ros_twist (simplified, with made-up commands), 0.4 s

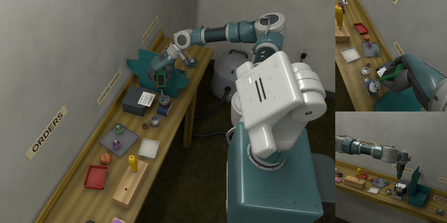R 358 -538 253, 0 0 -100, 95 31 0, 35, tips 19 22 124, 21 73 125, 3 71 125, -13 70 121, -28 68 109. Base. Camera 221 311 1185, 8 -59 -81, -99 -12 0

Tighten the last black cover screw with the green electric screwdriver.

twist: {linear: {x: -0.003, y: -0.001, z: -0.007}, angular: {x: 0.00, y: -0.01, z: 0.01}}
gripper: {position: 0.020}
thumb: {thumb_x: 0.000, thumb_y: 0.000, thumb_z: 0.000}
index: {index_x: 0.000, index_y: 0.000, index_z: 0.000}
middle: {middle_x: 0.000, middle_y: 0.000, middle_z: 0.000}
ring: {ring_x: 0.000, ring_y: 0.000, ring_z: 0.000}
little: {little_x: 0.000, little_y: 0.000, little_z: 0.000}
cmd_vel: {linear: {x: 0.000, y: 0.000}, angular: {z: 0.000}}
